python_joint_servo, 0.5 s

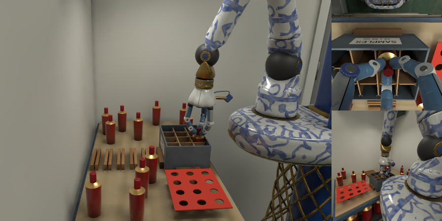R joints -39 18 -38 144 29 23 -84, 334 17 134, 2 -1 -100, 50 86 0, 10, tips 0 -11 146, 12 7 146, -13 7 146. Torso joints 579. Base. Camera 583 880 485, -14 -94 -31, -99 14 4
arm.servo_j([-0.679, 0.318, -0.656, 2.520, 0.500, 0.393, -1.458])
arm.gripper.move(0.010)
arm.move_thumb(0.000, -0.011, 0.146)
arm.move_index(0.012, 0.007, 0.146)
arm.move_middle(-0.013, 0.007, 0.146)
torso.move(0.579)
base.move(0.000, 0.000, 0.000)

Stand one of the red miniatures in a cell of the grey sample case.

arm.servo_j([-0.615, 0.347, -0.589, 2.524, 0.568, 0.353, -1.524])
arm.gripper.move(0.000)
arm.move_thumb(0.000, -0.002, 0.142)
arm.move_index(0.000, 0.001, 0.140)
arm.move_middle(0.000, 0.001, 0.140)
